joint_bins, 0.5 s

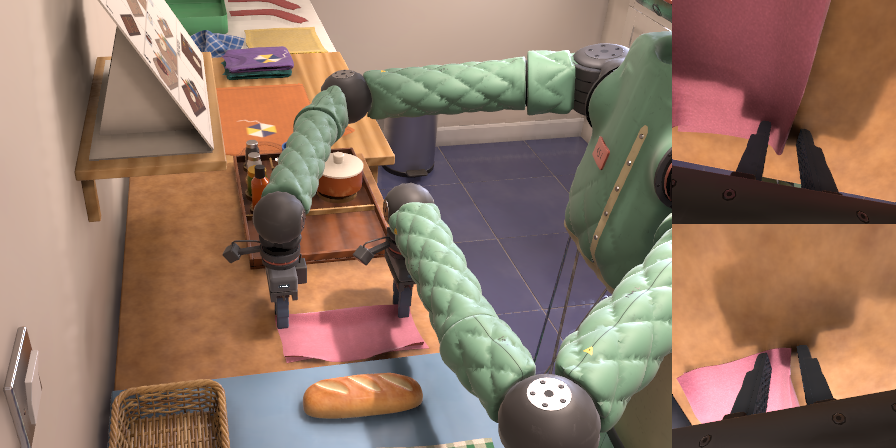R joints 82 19 -87 92 82 -88 71, 782 91 13, 0 3 -100, 4 -100 -3, 28. L joints 80 42 -89 130 80 -92 90, 560 87 15, 0 3 -100, 4 -100 -3, 28. Torso joints 577. Base. Camera 850 1158 915, -13 -83 -55, -99 14 2

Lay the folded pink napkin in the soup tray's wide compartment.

128 125 128 126 128 128 127 37 127 132 128 129 127 129 125 29 128 128 128 128
